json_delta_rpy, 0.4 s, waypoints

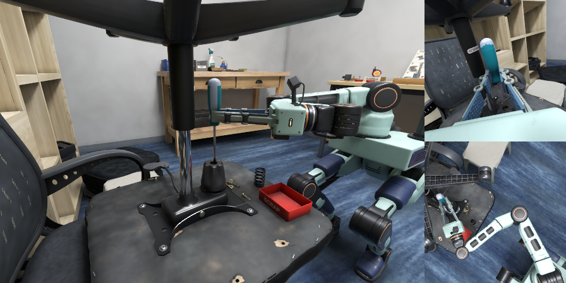R 696 -26 785, 83 -56 1, -56 -83 1, 21. Base. Camera 942 390 886, -45 -83 -33, -88 47 0

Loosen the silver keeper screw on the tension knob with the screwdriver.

{"arm": {"position": {"x": 0.0, "y": -1.2, "z": -8.9}, "rotation": {"roll": 0.3, "pitch": -0.4, "yaw": 1.1}, "grip": 0.00}, "base": {"forward": -0.2, "left": 0.1, "turn_left": 0.0}}
